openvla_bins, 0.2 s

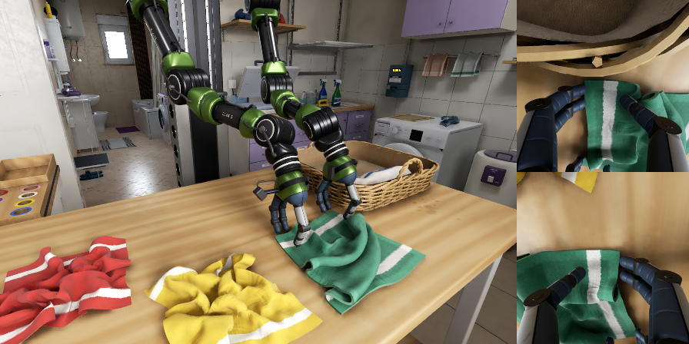R 72 142 624, 1 94 34, -46 -30 84, 48, tips 0 -33 146, 12 32 147, -12 32 147. L 211 103 724, 2 94 34, 64 25 -73, 47, tips 0 33 146, 12 -31 147, -12 -32 147. Base. Camera 1263, 0 -93 -36

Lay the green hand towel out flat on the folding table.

128 131 129 128 128 128 97 128 128 128 128 128 128 128 128 128 128 130 129 128 128 128 97 128 128 128 128 128 128 128 128 128 128 128 128
